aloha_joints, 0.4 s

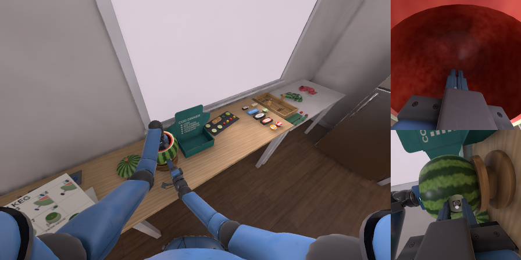R joints -44 13 55 31 26 62, 554 176 141, 85 52 1, 1 1 -100, 28. L joints 2 37 61 2 -100 30, 638 226 155, -4 -3 -100, 52 -86 0, 5. Torso joints 835. Base. Camera 112 1 903, 70 0 -72, 0 -100 0
[0.029, 0.647, 1.061, 0.029, -1.751, 0.518, 0.05, -0.771, 0.218, 0.968, 0.534, 0.450, 1.085, 0.30, 0.835, 0.000, 0.000, 0.000]

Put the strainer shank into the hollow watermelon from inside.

[0.011, 0.587, 1.161, 0.033, -1.800, 0.539, 0.08, -0.766, 0.238, 0.940, 0.515, 0.451, 1.103, 0.30, 0.835, 0.000, 0.000, 0.000]
